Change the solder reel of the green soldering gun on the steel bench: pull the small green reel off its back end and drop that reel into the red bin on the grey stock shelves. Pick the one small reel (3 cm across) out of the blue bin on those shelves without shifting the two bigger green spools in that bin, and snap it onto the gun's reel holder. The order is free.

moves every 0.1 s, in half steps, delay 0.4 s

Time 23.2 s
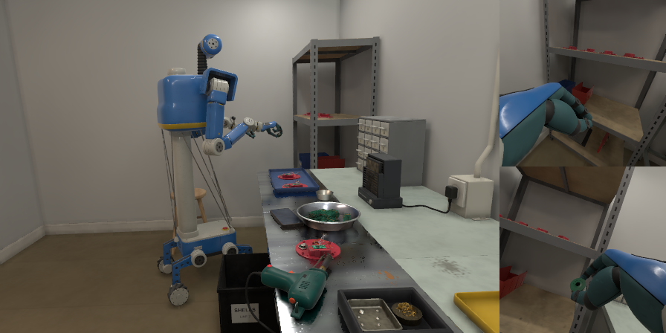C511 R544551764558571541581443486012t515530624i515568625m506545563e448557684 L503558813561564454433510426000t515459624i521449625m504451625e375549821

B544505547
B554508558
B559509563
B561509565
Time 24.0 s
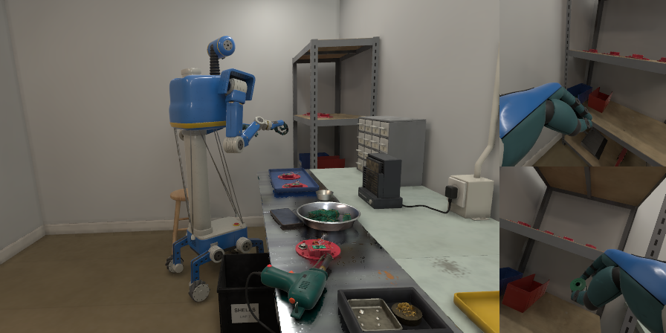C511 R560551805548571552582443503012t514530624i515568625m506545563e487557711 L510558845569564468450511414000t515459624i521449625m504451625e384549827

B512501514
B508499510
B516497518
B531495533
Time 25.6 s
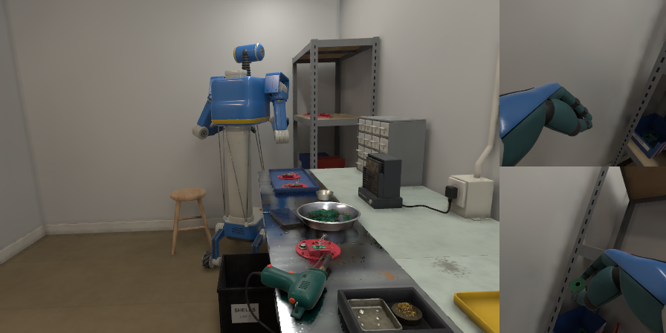C511 R570552914514571569569443545012t514530624i515568625m506545563e555557792 L506558922576564508502510401000t515459624i521449625m504451625e407549840

hold
hold
hold
hold
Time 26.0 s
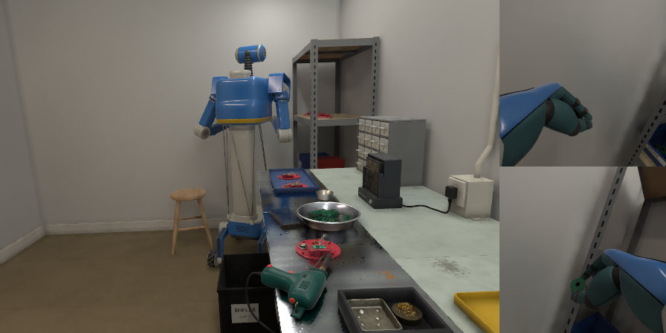C511 R567551920512571570567443547012t514530624i515568625m506545563e557557796 L503558926576564511506510401000t515459624i521449625m504451625e408549840

hold
hold
hold
hold
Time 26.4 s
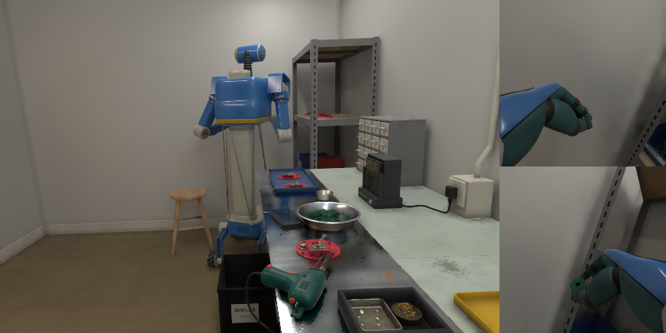C511 R567551920512571570567443547012t514530624i515568625m506545563e557557796 L503558926576564511506510401000t515459624i521449625m504451625e408549840

hold
R501504497e500506500 L501504497e500506500
R501512497e500516500 L501512497e500516500
R499524498e500526500 L499524498e500526500
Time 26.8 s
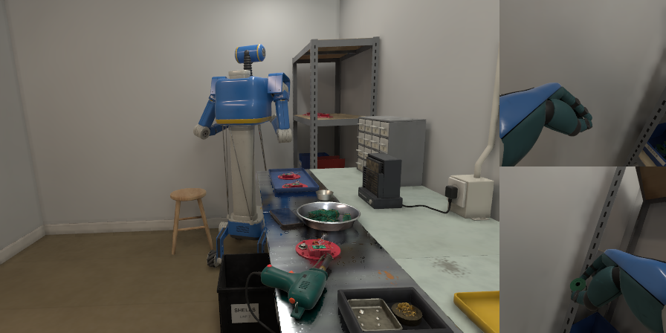C511 R567551920512571570567443547012t514530624i515568625m506545563e557557796 L503558926576564511506510401000t515459624i521449625m504451625e408549840

R499532498e500536500 L500532500e500536500
R500540500e500542500 L500540500e500542500
R502548499e499546498 L501548497e499546498
R501556497e498546496 L501554497e500546496
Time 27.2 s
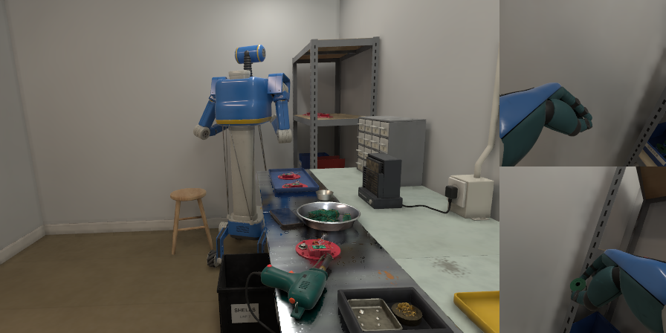C511 R567553920512571570567443547012t514530624i515568625m506545563e557560796 L504560926576564511506510401000t515459624i521449625m504451625e408551840

R499552498t506540480e498546496 L499552498e501546497
R499546498e499544498 L499546498e500546500
R499542498e500546500 L499544498e500546500
R501544497e500546500 L500544500e500546500
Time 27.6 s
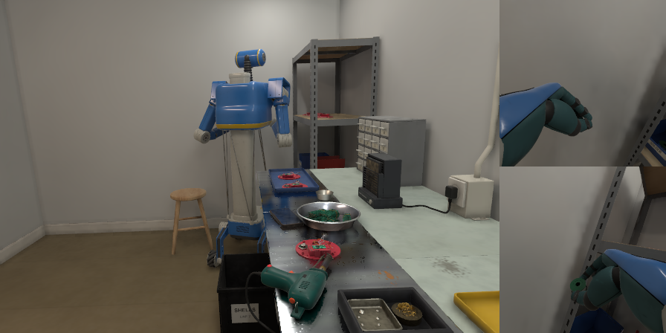C511 R567562920512571570567443547012t514530624i515568625m506545563e557569795 L504569926576564511506510401000t515459624i521449625m504451625e408560840

R501540497e500546500 L500540500e501546502
R501540497e500546500 L502540499e501546502
R499542498e500546500 L501542497e500546500
R500542500e501546502 L501542497e500546500
